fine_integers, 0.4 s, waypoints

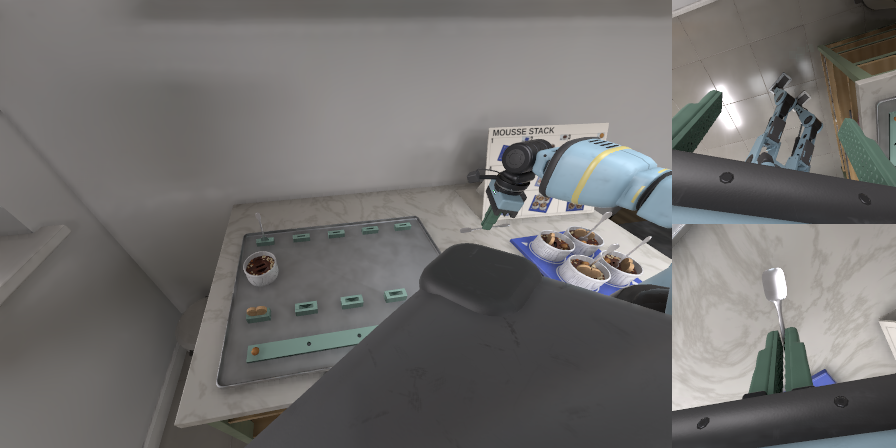R 261 -707 86, 1 0 -100, 59 -81 1, 5. L 303 332 335, -1 0 -100, 49 -87 -1, 110. Base. Head -39 42. Camera 147 -53 540, 57 -47 -67, -64 -77 0
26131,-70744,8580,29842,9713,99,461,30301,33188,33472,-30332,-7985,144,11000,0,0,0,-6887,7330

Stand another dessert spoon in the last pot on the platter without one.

29009,-68487,9889,26412,14690,-2770,0,30309,33201,33474,-30335,-7988,142,11000,3,2,0,-6881,7329
